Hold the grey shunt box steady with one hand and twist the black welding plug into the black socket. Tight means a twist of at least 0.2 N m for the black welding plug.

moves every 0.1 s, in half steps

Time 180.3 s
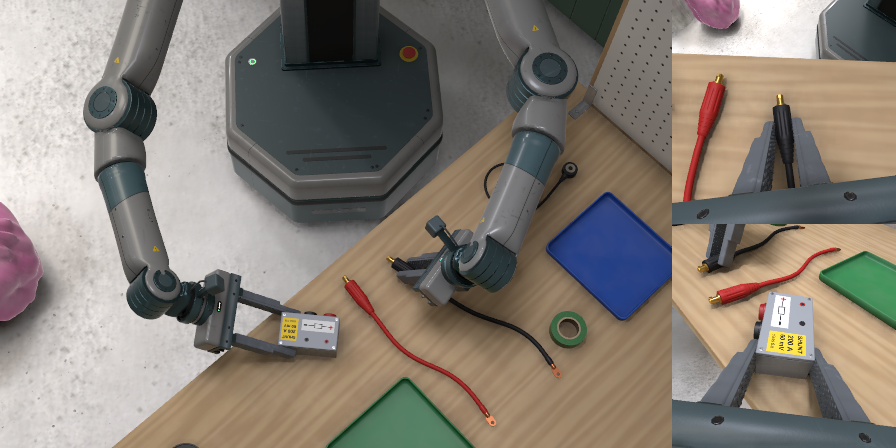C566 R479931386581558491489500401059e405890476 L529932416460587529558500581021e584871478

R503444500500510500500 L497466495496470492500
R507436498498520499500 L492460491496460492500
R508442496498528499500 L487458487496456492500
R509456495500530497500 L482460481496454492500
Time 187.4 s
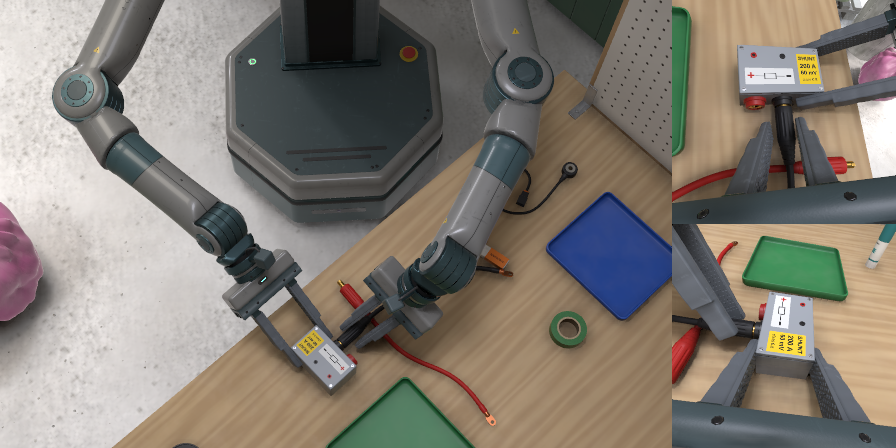C566 R487931379556557440427500432059e391888481 L504929386444582486435467568029e573871475

L499496504511500512500
hold
L502498504
L502498504495500496500
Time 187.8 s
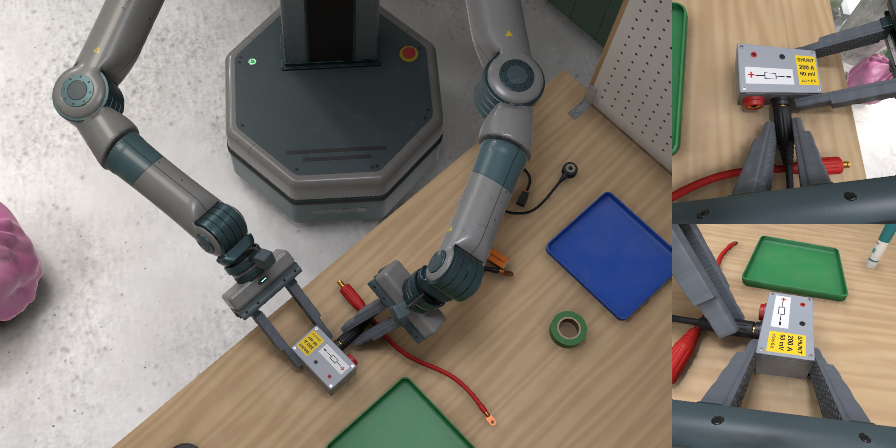C566 R487931379556557440427500432059e391888481 L504929386441580489436462567021e570872475

L503498503484500485500
L503498503471498472500
L503500503461498463500
L503500503453498457500
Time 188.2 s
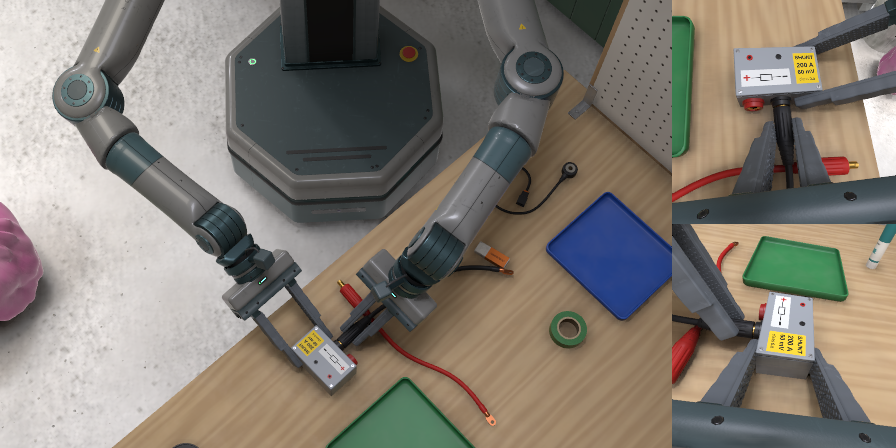C566 R487931379556557440427500432059e391888481 L504929386455586475432485571021e577868476

L503500503448500453500
L503500503448500450500
L503500503446500449500
L503500503446500449500
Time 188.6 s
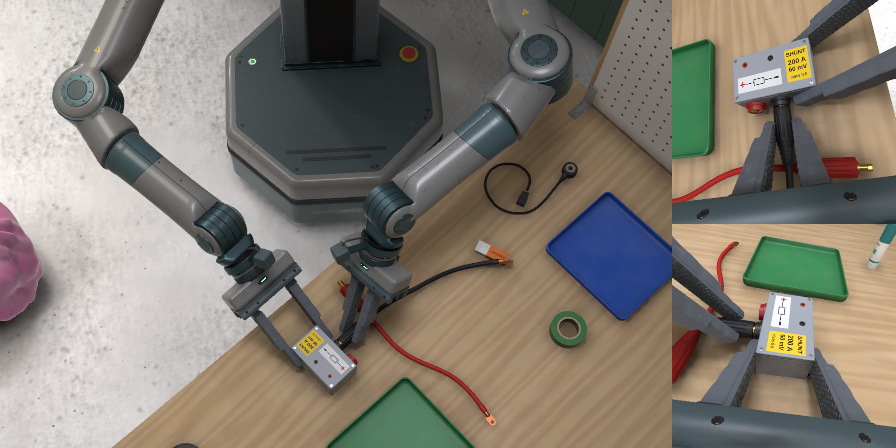C566 R487931379556557440427500432059e391888481 L504929386480583448433528569021e581857477

L503500503453500454500
L503498503464500465500
L503498503479500478510
L502498501490500490508
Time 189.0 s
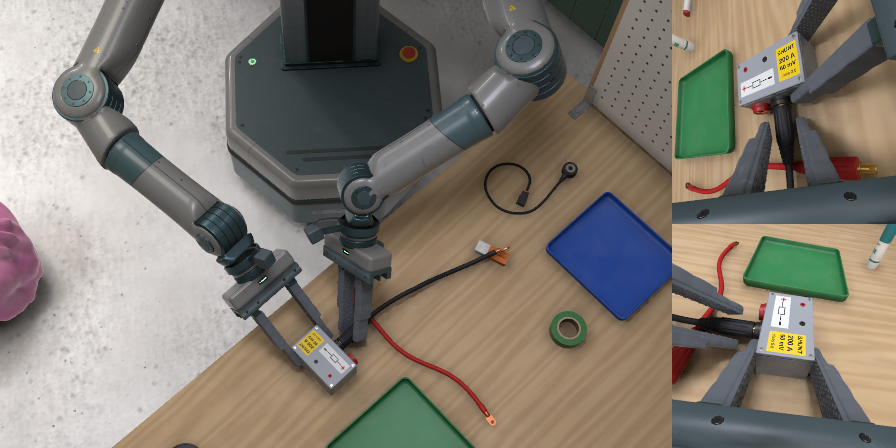C566 R488931379556557440427500432059e391888481 L504929386495573432441553561031e576853476

hold
L500498503
L502500504509500508500
L502500504528500525500
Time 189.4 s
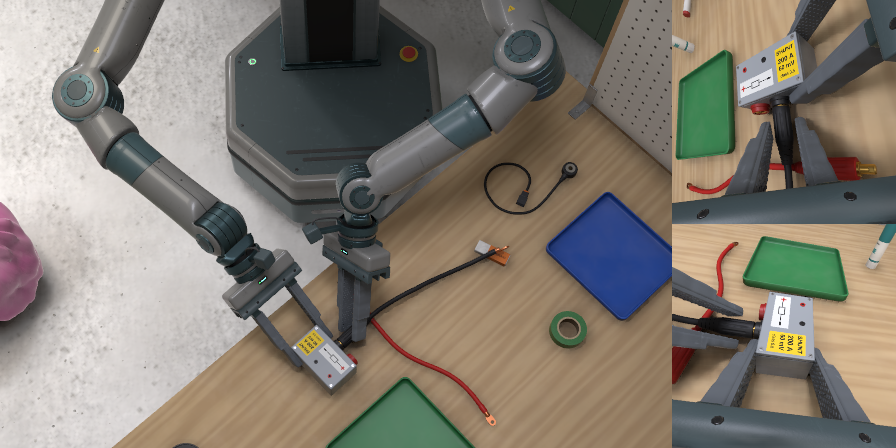C566 R487931379556557440427500432059e391888481 L504930386494574433441551562029e575853476

L503500503544500541500
L502496501554500551500
L499494502556500555500
L497494503556500555500
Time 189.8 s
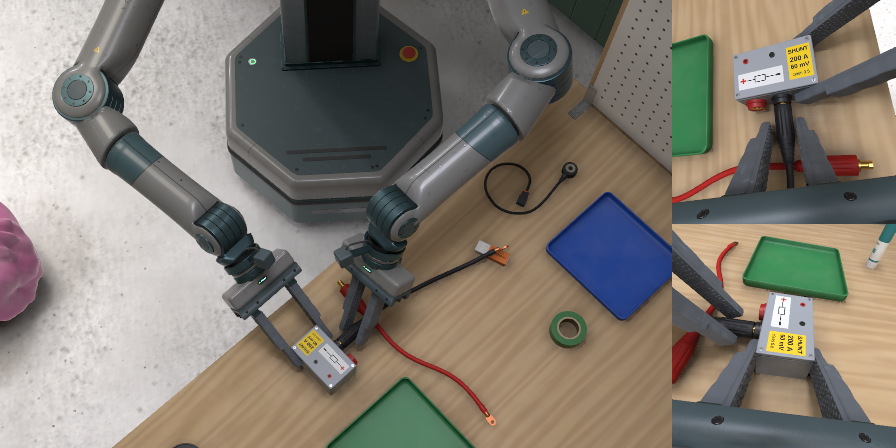C566 R487931379556557440427500432059e391888481 L504930386472586457431514571029e580857477

L497494503554500554500
L497496503554502551500
L497496503547502546500
L496498505537502537500
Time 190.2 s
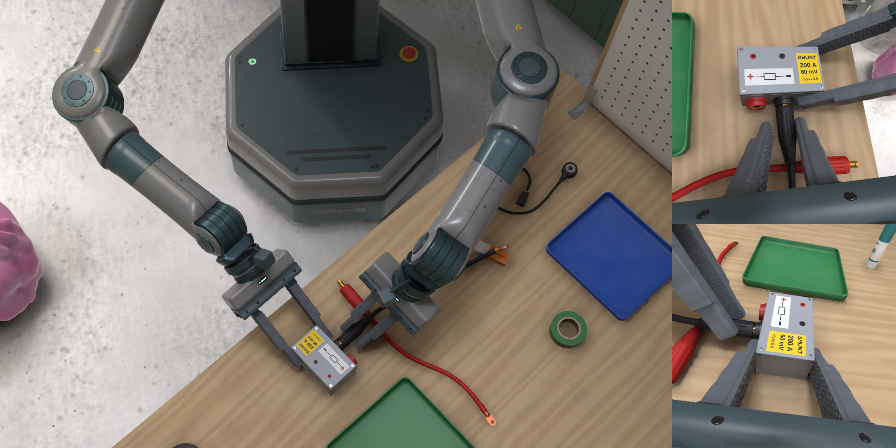C566 R487931379556557440427500432059e391888481 L504929385448584483433473569029e575868476

L497498507524500525471
hold
L502498504
hold
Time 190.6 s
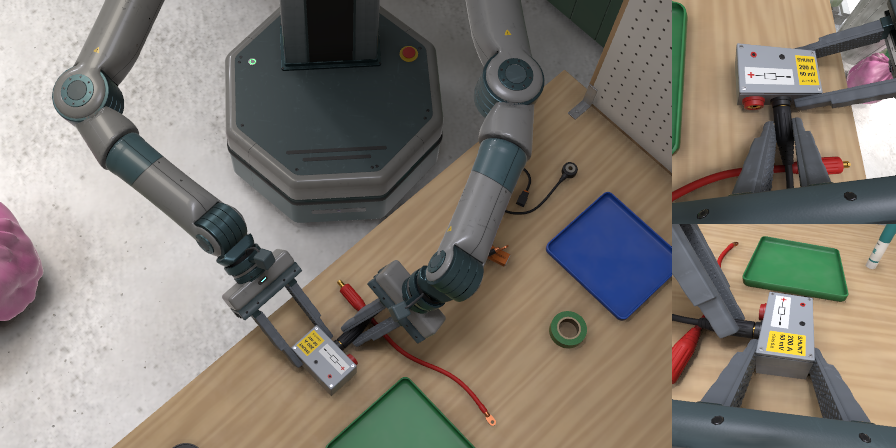C566 R488931379556557440427500432059e391888481 L504929386441580489436462567021e569871475

L502498504495498496500
L503498503484498485500
L503498503472500475500
L503498503461500463500
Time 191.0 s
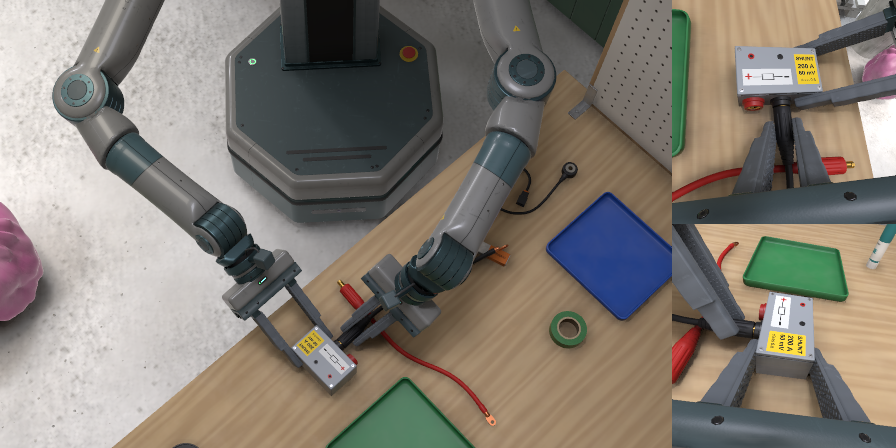C566 R487931379556557440427500432059e391888481 L504929386449584481433476570021e574869475

L503500503454500458500
L503500503453500457500
L503500503457500460500
L503498503462500467500
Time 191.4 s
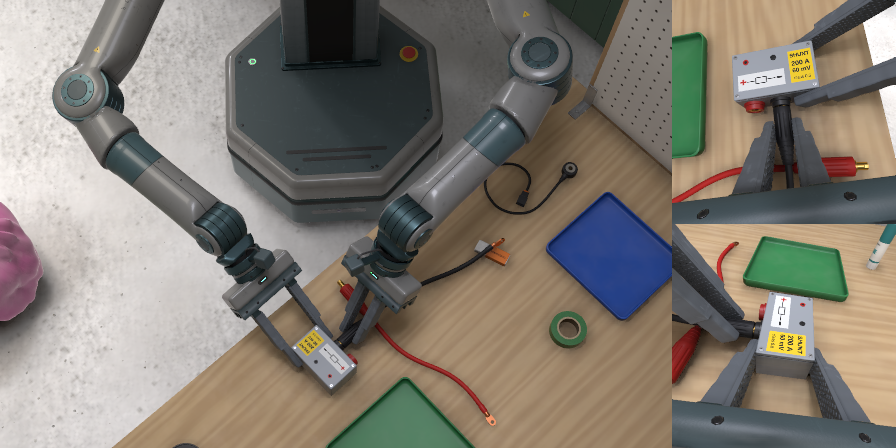C566 R487931379556557440427500432059e391888481 L504929386470586458431511572021e581859477

L503498503469500472500
L503498503473500476500
L503498503476500475500
L503498503478500477500
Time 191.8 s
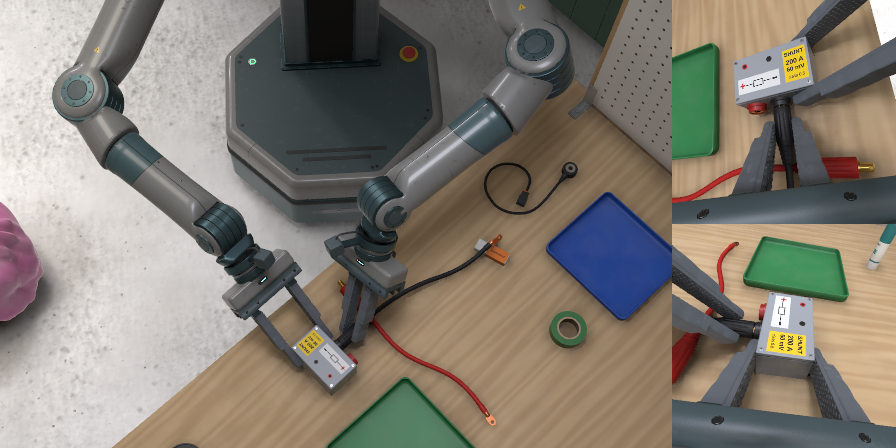C566 R488931379556557440427500432059e391888481 L504929386482581445434532569021e580853477

L503498503478500477500
L503500503478500477500
L503498503478498477500
L503498503482498481500
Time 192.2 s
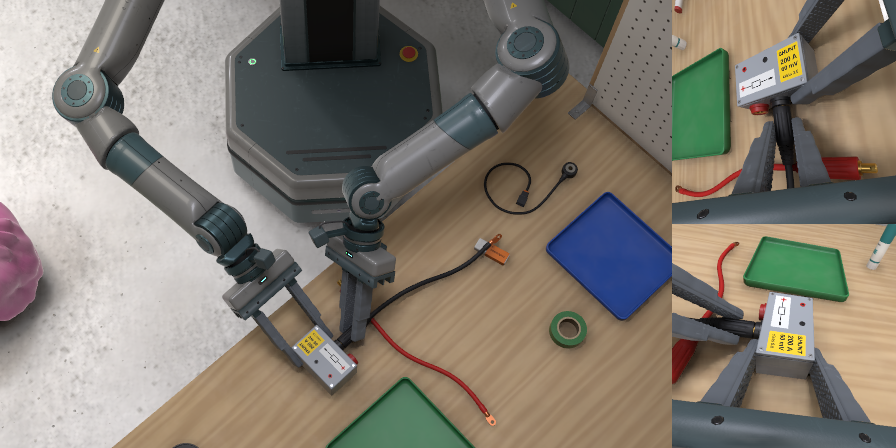C566 R488931379556557440427500432059e391888481 L504929386492576435440548563021e576851476

L505498504
L505498504494500495500
hold
hold
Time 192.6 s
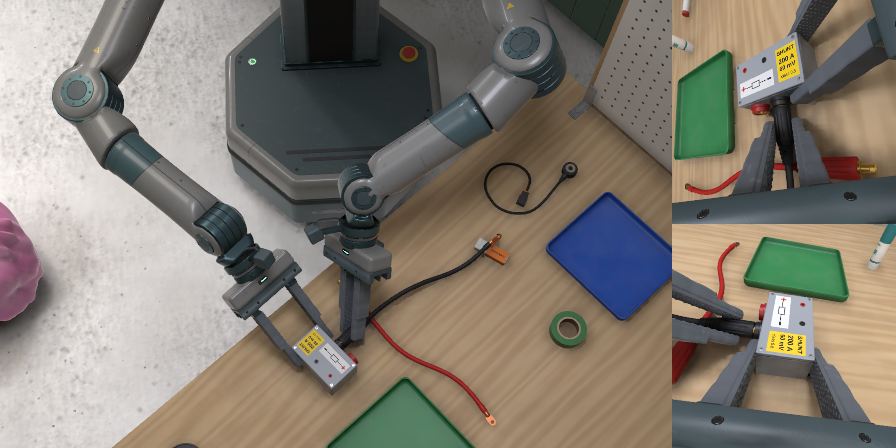C566 R488931379556557440427500432059e391888481 L504929386494573432441552562021e575851476

hold
R499498502500502500516 L503498505498498499510
R500500500 L503498505500498497508
hold
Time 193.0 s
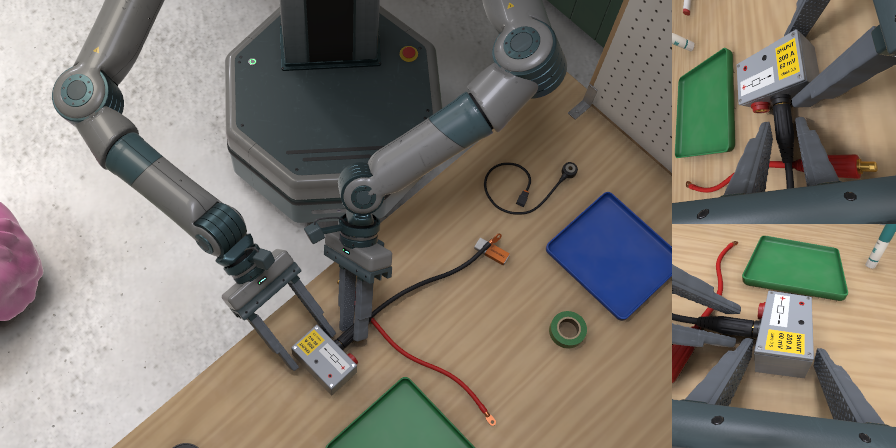C566 R487931379556557440427500432075e391889481 L504930386495573432441553561029e575851476

L500496503
hold
L498488506502500504500
L494474513507502508519
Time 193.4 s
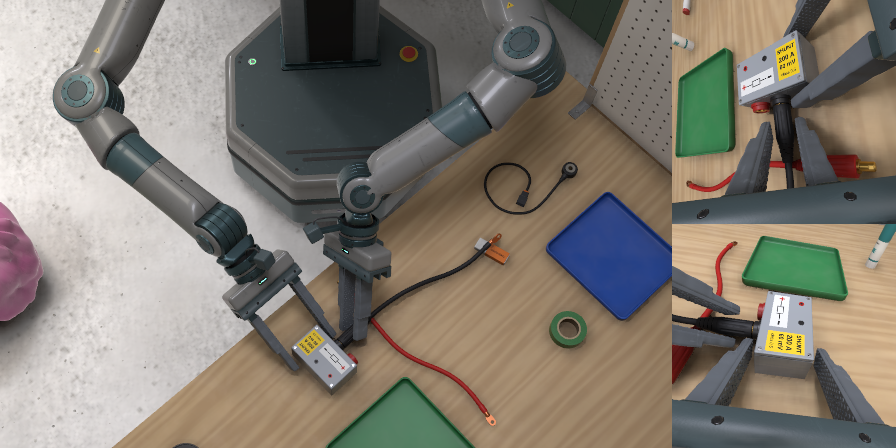C566 R487931379556557440427500432075e391889481 L504929387495574433441552562029e575850476

R499484507 L495456519513502516500
R495464509 L501438524519502521500
R490438515 L510428523522500523500
R486416520 L517422524525500523500
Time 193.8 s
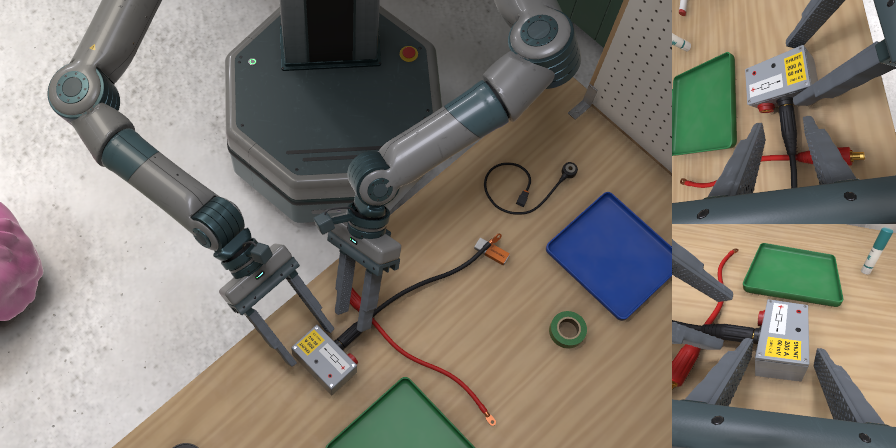C566 R486925380556557439426500432075e389887482 L504919390486579441436539567048e580846478

R483404525e474450500 L520428519524500522500
R480398525e472442503 L520442516522500518500e530484514
R483408525 L514462511516500513500e516490508
R485424521 L509476505508500506500
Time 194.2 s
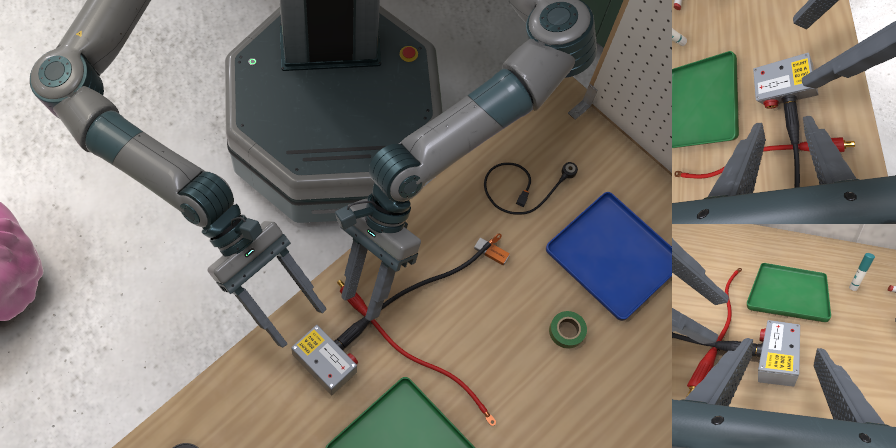C566 R483909384556557439426500432075e384878482 L507910392478584450433525570048e586842480

R491446518502498501500
hold
hold
R500496503
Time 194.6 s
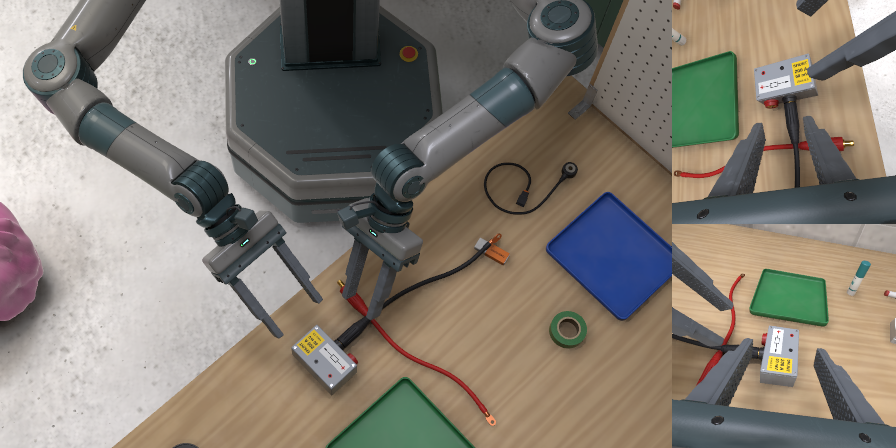C566 R482905385556558440427500432075e382874483 L507910392478584450433524570048e587842481

hold
hold
hold
hold
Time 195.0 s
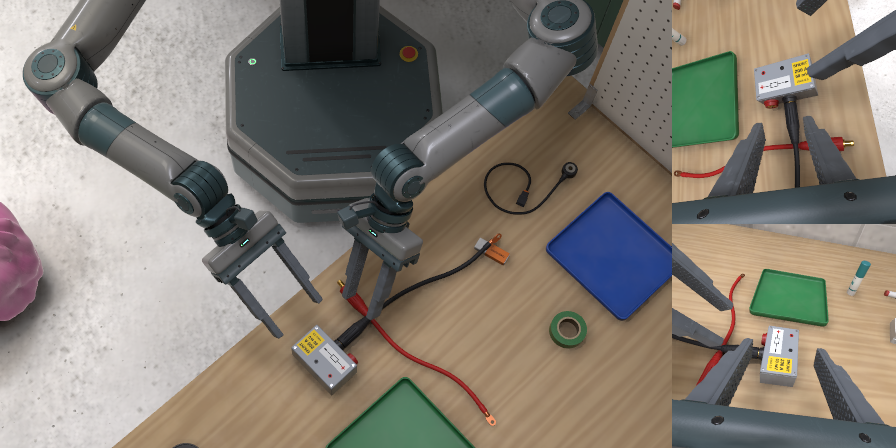C566 R482905385556558440427500432075e382874483 L507910392478584450433524570048e587841481

hold
L502498501
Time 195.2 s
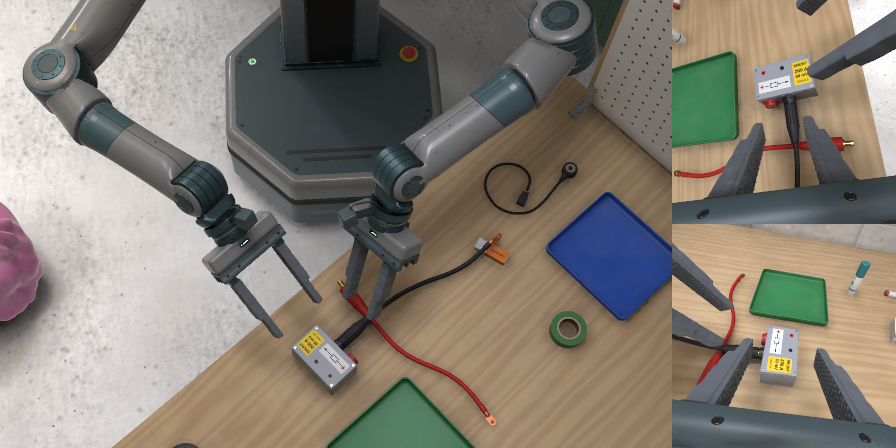C566 R482905385556558440427500432075e382874483 L507910392478584450433524570048e587841481

hold
hold
hold
hold
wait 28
done
